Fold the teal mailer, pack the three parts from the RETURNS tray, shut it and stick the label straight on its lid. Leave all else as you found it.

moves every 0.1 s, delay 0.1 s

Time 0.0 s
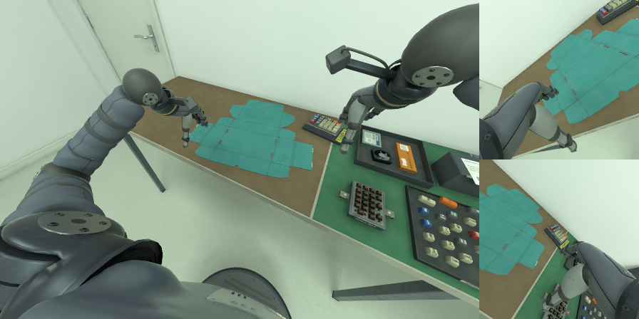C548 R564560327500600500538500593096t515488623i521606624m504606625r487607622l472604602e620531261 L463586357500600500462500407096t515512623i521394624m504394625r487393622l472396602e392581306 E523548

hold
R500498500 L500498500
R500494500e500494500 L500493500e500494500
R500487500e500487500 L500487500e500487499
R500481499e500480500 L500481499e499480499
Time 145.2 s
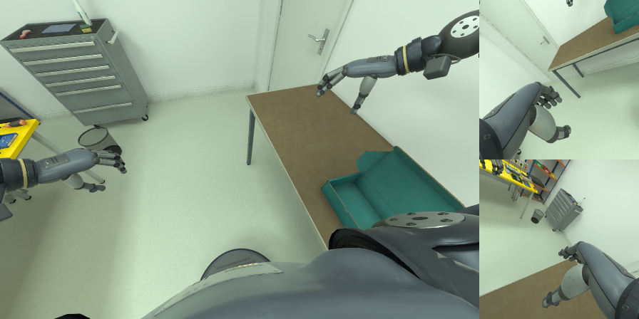C553 R571568354486598510419483556093t515492624i521600626m504601625r487602621l472600605e630520269 L412597305513598516438521425052t515486624i521420625m504420625r487419622l473417609e366567210 E485554

B433498521
B437498520
B442498518
R500500501 L500501502 B448498516
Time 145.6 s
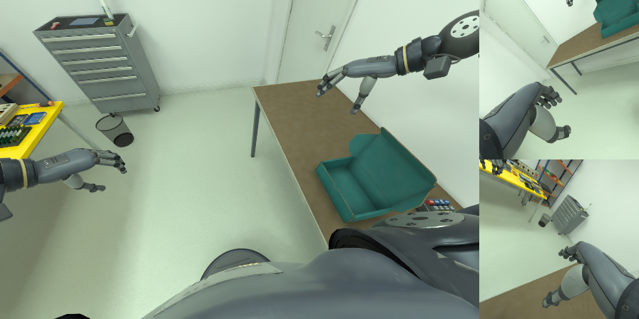C553 R571568354486598510419483556093t515492624i521600626m504601625r487602621l472600605e630520266 L411597305513598516438521425052t515486624i521420625m504420625r487419622l473417609e367567205 E485554

B454499513
B460499510
B467499509
L500500501 B474499508
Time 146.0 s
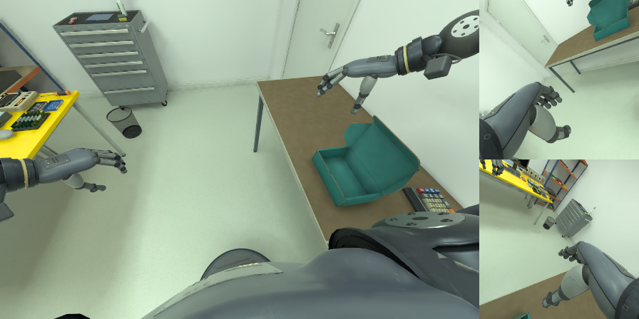C553 R571568354486598510419483556093t515492624i521600626m504601625r487602621l472600605e630520267 L412597305513598516438521425052t515486624i521420625m504420625r487419622l473417609e366567208 E485554

B482499504
B491499502
B498499499
B500499491
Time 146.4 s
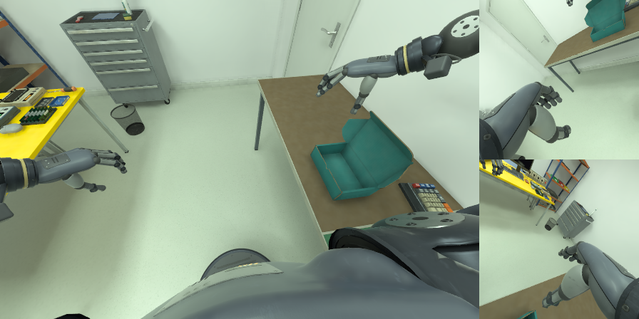C553 R571568354486598510419482556093t515492624i521600626m504601625r487602621l472600605e630520267 L412597305513598516438521425052t515486624i521420625m504420625r487419622l473417609e367567206 E485554

R500501502 B500499480
B500499468
R502499497 L502499499 B500499457
R502500499 B500499448
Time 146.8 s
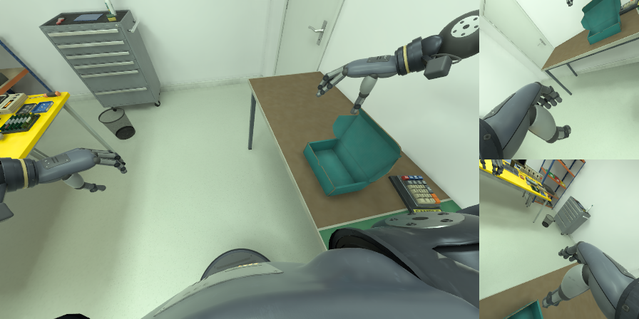C553 R572568354486599510419483556093t515492624i521600626m504601625r487602621l472600605e631520266 L412597305513598516438521425052t515486624i521420625m504420625r487419622l473417609e367567205 E485554

B500499439
R501500501 L500500501 B500499432
R501500499 B500499426
B500499422
